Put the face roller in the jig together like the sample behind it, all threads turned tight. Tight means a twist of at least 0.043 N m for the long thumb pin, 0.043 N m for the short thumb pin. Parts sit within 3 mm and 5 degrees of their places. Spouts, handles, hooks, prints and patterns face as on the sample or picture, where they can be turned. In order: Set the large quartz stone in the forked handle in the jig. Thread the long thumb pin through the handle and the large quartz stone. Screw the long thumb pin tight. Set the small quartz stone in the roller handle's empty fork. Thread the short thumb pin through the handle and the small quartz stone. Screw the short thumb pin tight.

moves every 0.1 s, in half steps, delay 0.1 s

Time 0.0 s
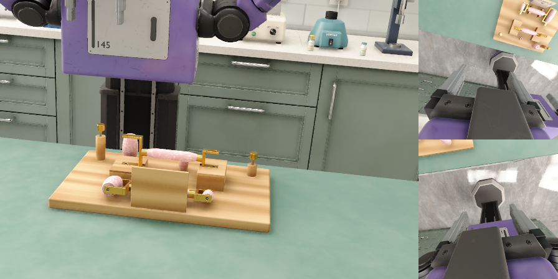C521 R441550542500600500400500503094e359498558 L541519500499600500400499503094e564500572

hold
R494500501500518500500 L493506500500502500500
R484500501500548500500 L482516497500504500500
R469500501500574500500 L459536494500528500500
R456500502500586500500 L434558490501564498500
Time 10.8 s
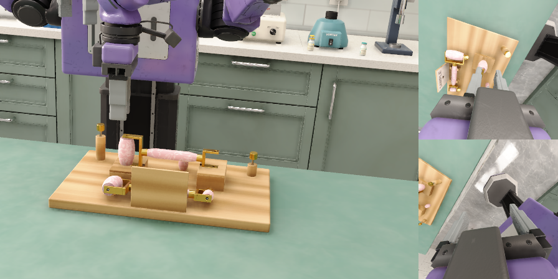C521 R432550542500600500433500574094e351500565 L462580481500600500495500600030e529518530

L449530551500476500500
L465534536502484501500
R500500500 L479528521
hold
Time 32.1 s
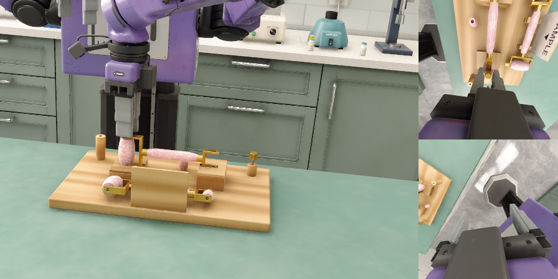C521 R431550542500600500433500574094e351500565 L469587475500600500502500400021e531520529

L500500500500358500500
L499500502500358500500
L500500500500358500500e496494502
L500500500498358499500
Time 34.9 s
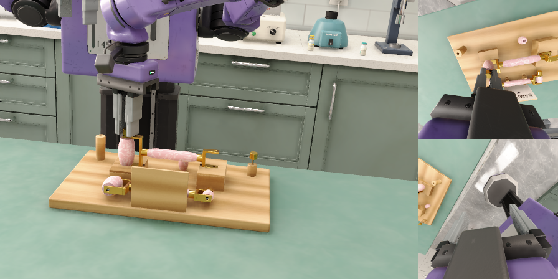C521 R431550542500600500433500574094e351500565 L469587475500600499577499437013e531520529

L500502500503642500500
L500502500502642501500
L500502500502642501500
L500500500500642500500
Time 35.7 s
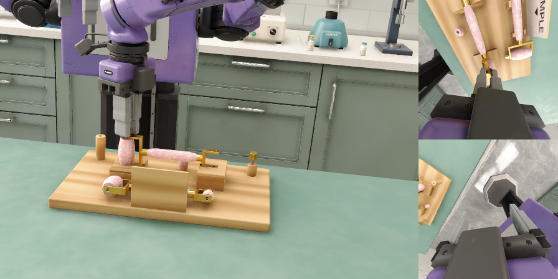C521 R431550542500600500433500574094e351500565 L469587474500600500429500430013e531520529

L502500501500644500500
L500500500500638500500
L500500500501616498500
L500500500501578498500
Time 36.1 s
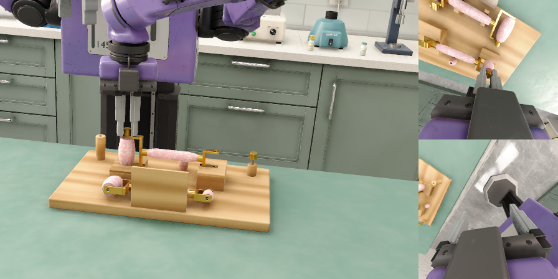C521 R431550542500600500433500574094e351500565 L469587475500600500400500504013e531520529

L500500500500540500500
hold
L500500500500504500500
hold
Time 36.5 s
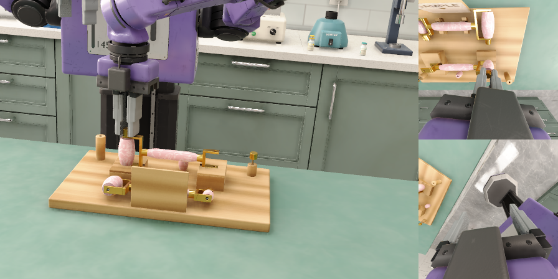C521 R431550542500600500433500574094e351500565 L469587475500600500404500529013e531520529

hold
L500500500500500500510
L500500500500500500508
hold
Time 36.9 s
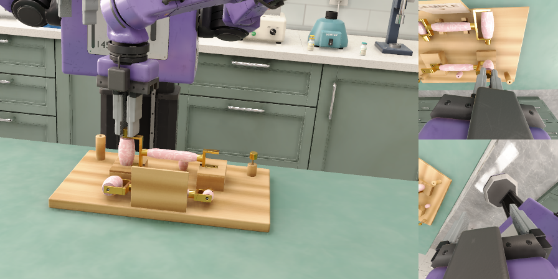C521 R431550542500600500433500574094e351500565 L469587474500600500405500530023e531520529

hold
L499500502500498500500
L499500502500476500500
L500500500500444500500
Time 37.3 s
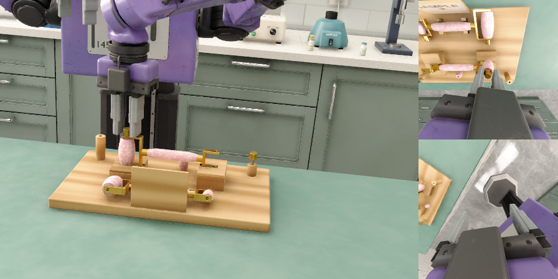C521 R431550542500600500433500574094e351500565 L468587475500600500404500527021e531520529

L502500501500404500500
L502500501500376500500
L500500500498358499500
L500498500498350499500
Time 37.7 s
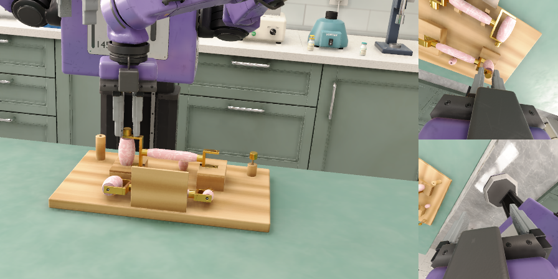C521 R431550542500600500433500574094e351500565 L469587475500600500407500464021e531520529

L500498500497348500500
L500498500499348502500
L500500500499348502500
L500500500499348502500
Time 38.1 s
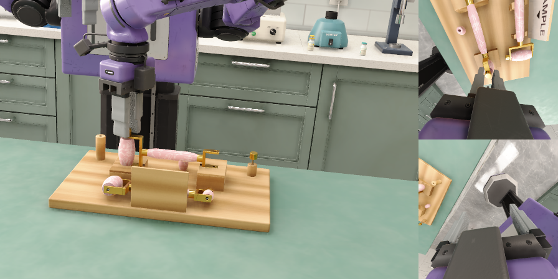C521 R431550542500600500433500574094e351500565 L469587475500600500470500405021e531521529

L500500500500348500500
L500500500500348500500
L500500500500346500500
L500500500499346502500
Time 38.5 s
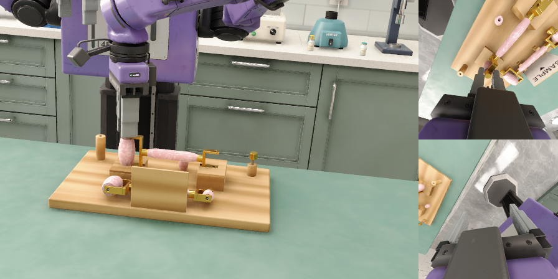C521 R431550542500600500433500574094e351500565 L469587475500600500555500417021e531521529

L500500500497348500500
L500500500500348500500e498494503
L499500502500348500500
L500498500500348500500
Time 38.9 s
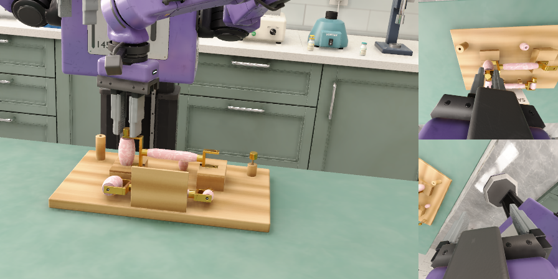C521 R431550542500600500433500574094e351500565 L469587475500600500600500502021e531520529

L500498500500348500500
L502500501500348500500
L500500500500348500500
L500500500500348500500
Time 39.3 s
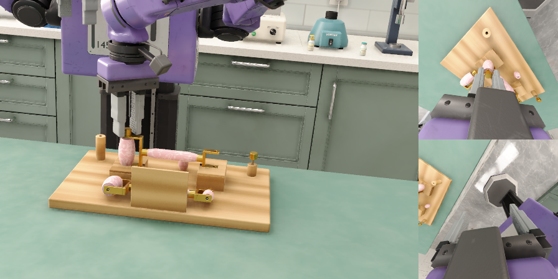C521 R431550542500600500433500574094e351500565 L469587475500600500569500572021e531520529

L500500500500370500500
L500500500500402500487
L500500500500440500500
hold
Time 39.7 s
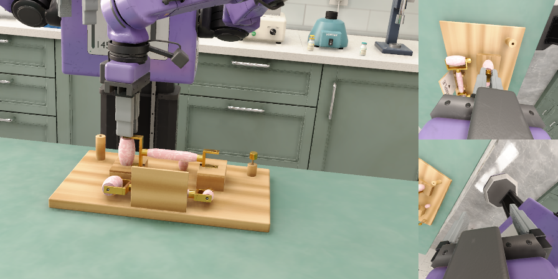C521 R431550542500600500433500574094e351500565 L469587474500600500513500599013e531521529

hold
L500500500498500499495
L500500500500524500500
L500500500500556500500
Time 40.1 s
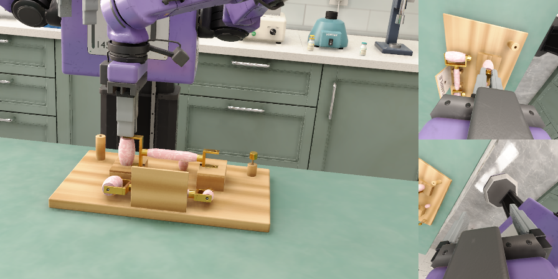C521 R431550542500600500433500574094e351500565 L469587475500600500511500599013e531520529

L500500500500594500500
L500500500500622500500
L500502500500640500500
L500502500500646500500
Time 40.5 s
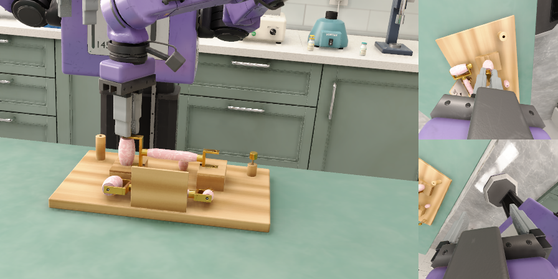C521 R431550542500600500433500574094e351500565 L469587475500600500568500574013e531521529

L500502500500648500500
L500502500500650500500
L500502500500650500500
L500502500500650500500
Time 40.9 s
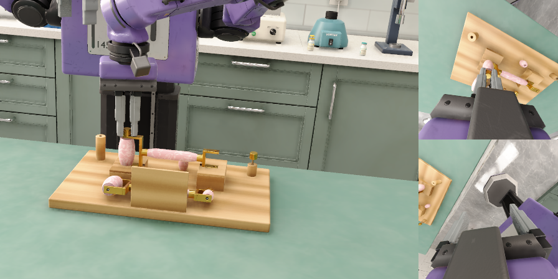C521 R431550542500600500433500574094e351500565 L469587475500600500600500495013e531521529

L500500500500650500500
L500500500500650500500
L500500500501650498500
L500500500501650498500
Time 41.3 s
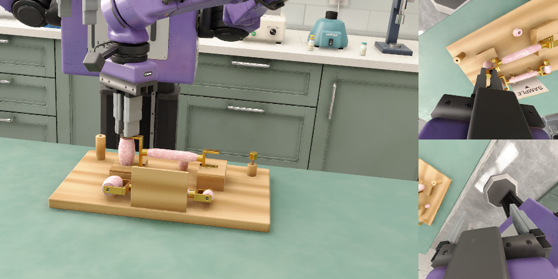C521 R431550542500600500433500574094e351500565 L469587475500600500560500420013e531521529

L500500500500650500500
L500500500500650500500
L500500500500650500500
L500500500501648498500
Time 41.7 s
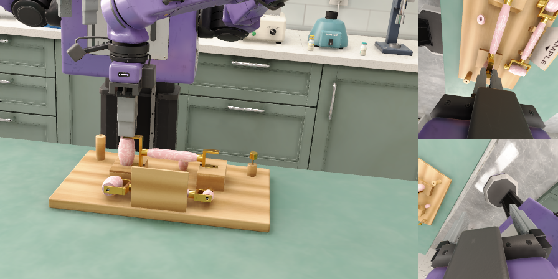C521 R431550542500600500433500574094e351500565 L469587475500600500477500403013e531521529

L500500500501630498500
L500500500500606500500
L500500500500584500500
L500500500500572500500
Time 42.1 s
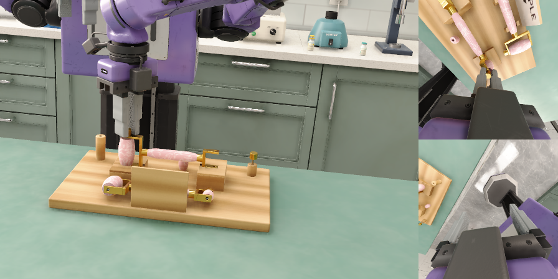C521 R431550542500600500433500574094e351500565 L469587474500600500421500439013e531521529

L500500500500568500500
L499500502500568500500
L499500502500552500500
L500500500501530498500
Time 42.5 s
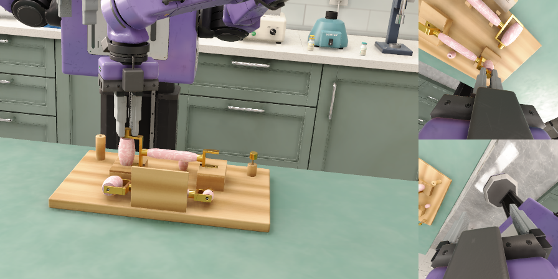C521 R431550542500600500433500574094e351500565 L469587475500600499404500473013e531521529

L500500500
L500500500500504500500
hold
hold
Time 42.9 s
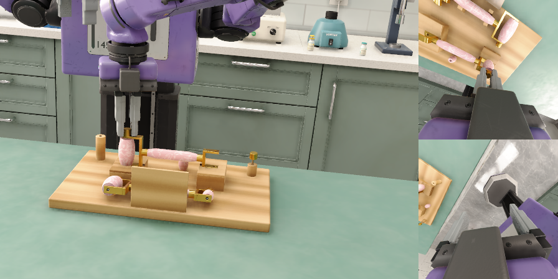C521 R431550542500600500433500574094e351500565 L469587475500600500402500478013e531521529

L500500500500500500517
hold
hold
hold
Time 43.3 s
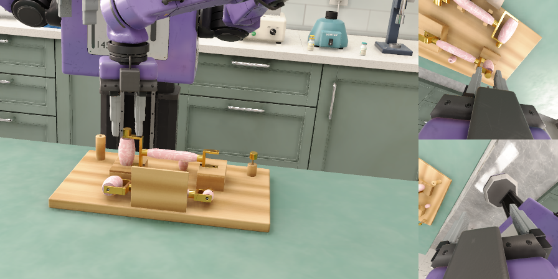C521 R431550542500600500433500574094e351500565 L469587475500600500402500478030e531521529

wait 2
L502486501
L504472501502500501500
L515454506
L526446509500496500500
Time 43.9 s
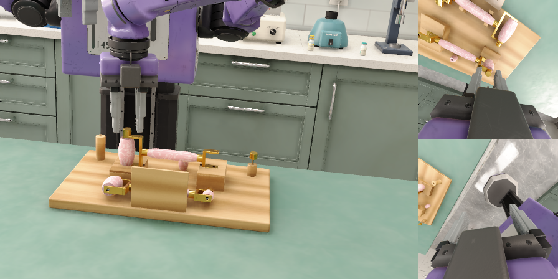C521 R431550542500600500433500574094e351500565 L469583475500600500402500478030e532519530

L530456513500474500500
L530472510500444500507
L529488512500410500500
L530496510500384500500
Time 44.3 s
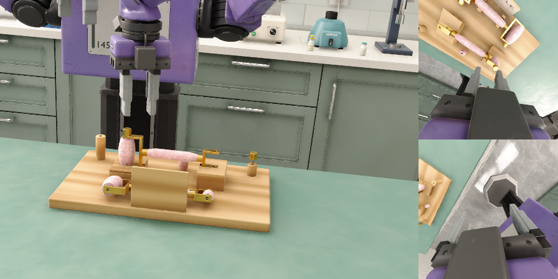C521 R431550542500600500433500574094e351500565 L474577477500600500412500453037e536516533

L530500510500370500500
L532502511500362500500
L532506511500360500500
L532510511500358500500e528498513
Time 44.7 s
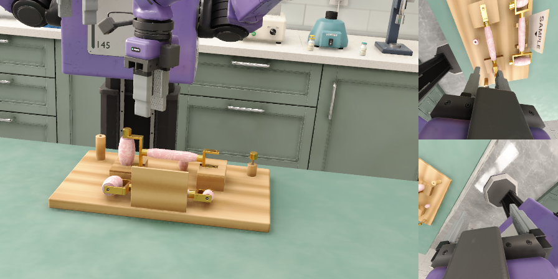C521 R431550542500600500433500574094e351500565 L480578479500600500470500405037e541516535

L530514510500358500500e526498512
L529516512500358500500
L527518511500358500500
L527520511500360500500
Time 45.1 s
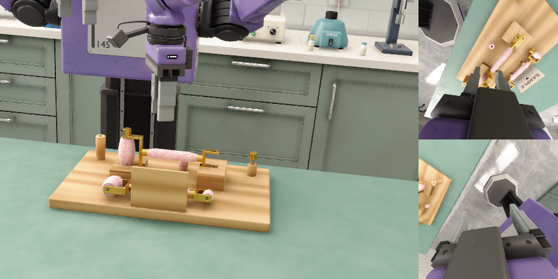C521 R431550542500600500433500574094e351499565 L485580480500600500551500414037e546516537

L526522509500360500500
L526522509500360500500
L524522508500362500500
L520522507500368500500
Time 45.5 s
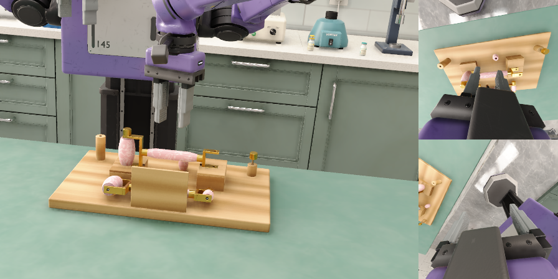C521 R431550542500600500433500574094e351499565 L489584482500600500598500478037e550518538

L517522508500382500500
L515524506500402500500
L517536508500436500500
L520548507
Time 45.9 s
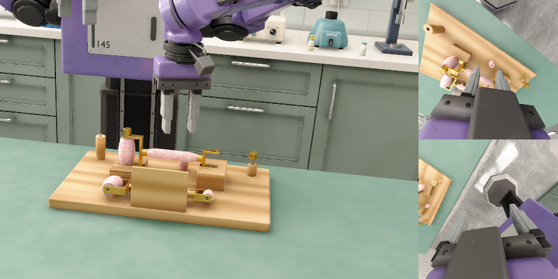C521 R431550542500600500433500574094e351499565 L492588483500600500593500538037e553520539

L515548506
L509538504
L504522501
hold
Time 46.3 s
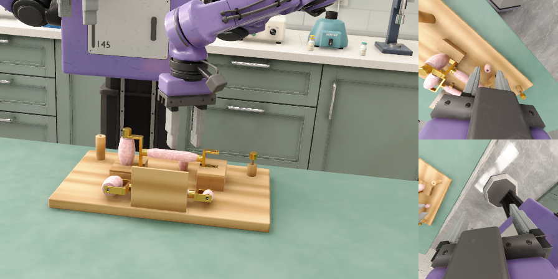C521 R432550542500600500433500574094e351499565 L494595484500600500591500542037e555523539

hold
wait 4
L500510500
L498522499
L498536499
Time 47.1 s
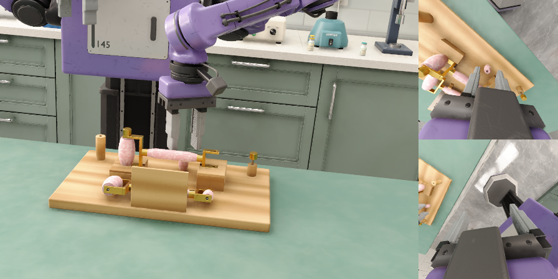C521 R431550542500600500433500574094e351499565 L494596484500600500591500542037e555524539

L497544500
L500540500
L499530502
L500516500
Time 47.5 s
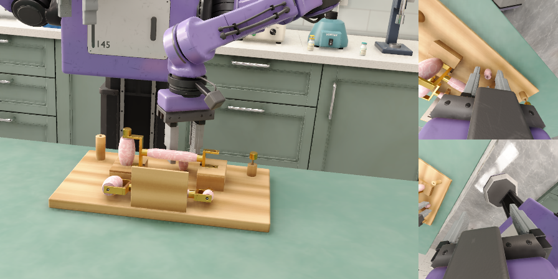C521 R431550542500600500433500574094e351499565 L494603484500600500591500542037e554526537

hold
hold
hold
L502500501500500500463
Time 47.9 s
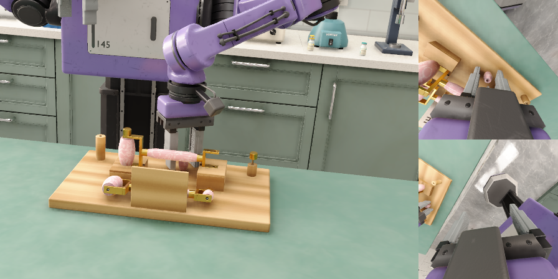C521 R431550542500600500433500574094e351499565 L494605484500600500591500542037e554527537

hold
hold
hold
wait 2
L500488500500498500500
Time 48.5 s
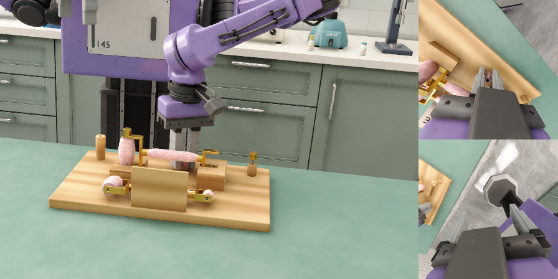C521 R431550542500600500433500574094e351499565 L494605484500600500591500542018e555527537

L501472498500494500500
L509444494500478500500
L520418487500458500500
L534398478500440500500
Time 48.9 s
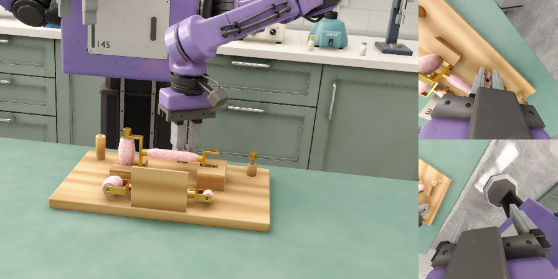C521 R431550542500600500433500574094e351499565 L495597483500600500586500551018e555524539

L549390469500430500500
L565398461500428500500
L571418456500432500500
L571458456501438498500
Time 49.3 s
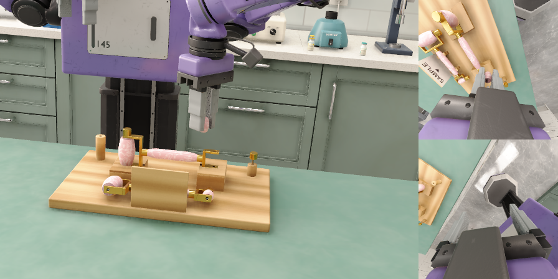C521 R431550542500600500433500574094e351499565 L505580477499600500558501581018e557519543

L566500460501444498500
L551548469501444498500
L538580476500444500500
L521590486498448499500
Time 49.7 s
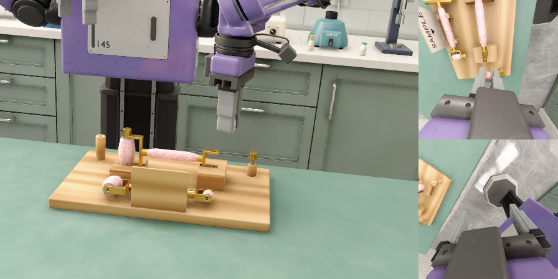C521 R431550542500600500433500574094e351499565 L514584471500600501528499596018e558521542

L510580493497458500500
L504560498497474500500
L500538500
L500520500
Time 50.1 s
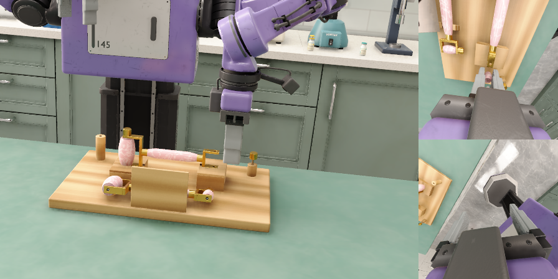C521 R431550542500600500433500574094e351499565 L516596470500600500509500600018e559526541

hold
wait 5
L499500502
L494500501
L492500501
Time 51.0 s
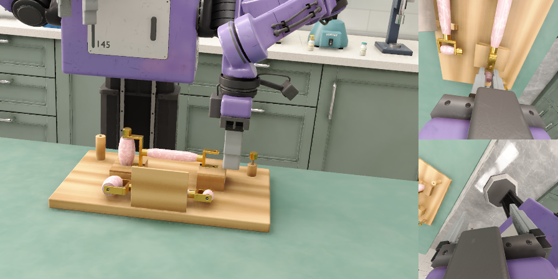C521 R431550542500600500433500574094e351499565 L516597470500600500509500600018e559527540

L489500502
L487500500
L486500502
L486498502
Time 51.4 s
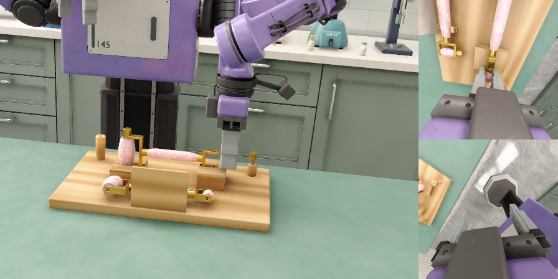C521 R431550542500600500433500574094e351499565 L514597470500600500509500600018e558527540

L486498502
L487498500
L487500500
L489500502
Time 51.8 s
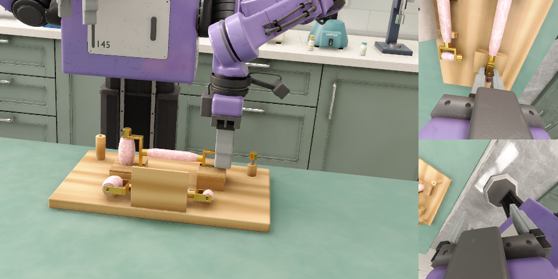C521 R431550542500600500433500574094e351499565 L512597470500600500509500600018e557527539

L488500503
L486500502
L486500502
L487500500
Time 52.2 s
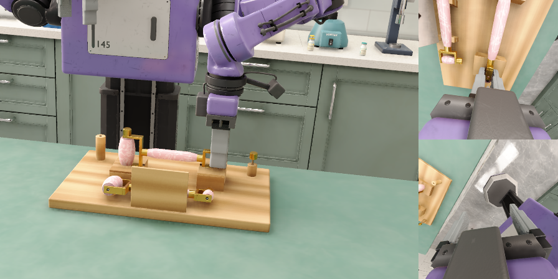C521 R431550542500600500433500574094e351499565 L509597471500600500509500600018e556526538

L487500500
L490500500
hold
hold
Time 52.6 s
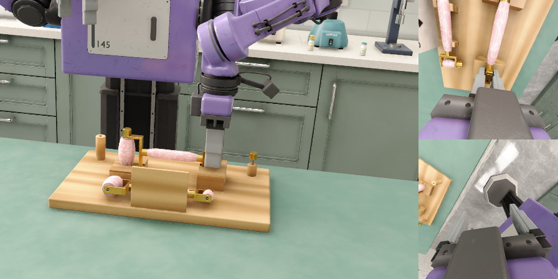C521 R431550542500600500433500574094e351499565 L507597471500600500509500600018e556526538

hold
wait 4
L499500502501500498513
hold
hold
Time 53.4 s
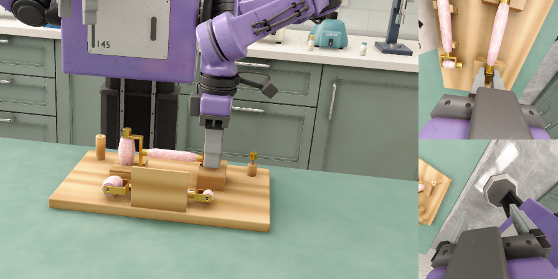C521 R431550542500600500433500574094e351499565 L507597471500600500509500600031e555526538

L500498500
hold
hold
L500500500
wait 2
L500488500
L502474501500498500500
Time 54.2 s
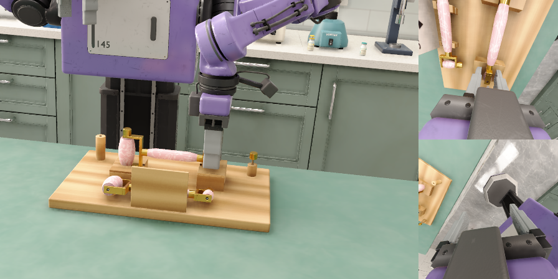C521 R431550542500600500433500574094e351499565 L507597471500600500509500600031e555526538

L505446504500490500500
L511430508500478500500
L528430516500466500500
L549450527500458500500
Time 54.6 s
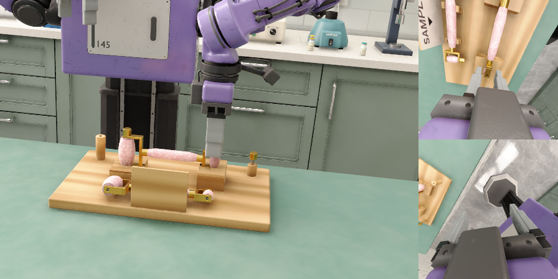C521 R431550542500600500433500574094e351499565 L508588472500600500502500600031e556522540

L569484538500452500500
L579516545502448501500
L573536540502450501500
L559542535500458500500
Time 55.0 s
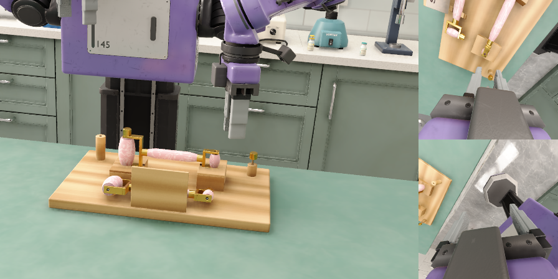C521 R431550542500600500433500574094e351500565 L520586478500600500474500596031e566523549

L537536523500474500500
L522526514500486500500
hold
L504506501
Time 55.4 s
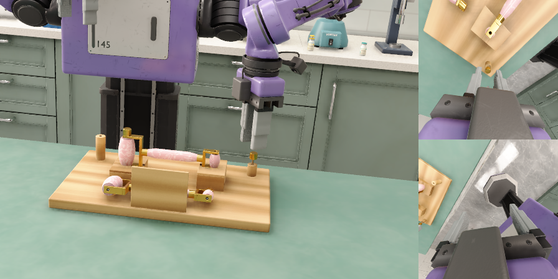C521 R431550542500600500433500574094e351499565 L526591482499600500459500591031e570526552

hold
hold
hold
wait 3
L499512502
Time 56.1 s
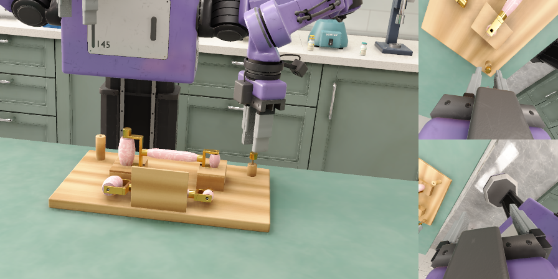C521 R431550542500600500433500574094e351499565 L526592482500600500459500591031e570526552

L499522502
L500530503
L500526500
L500518500
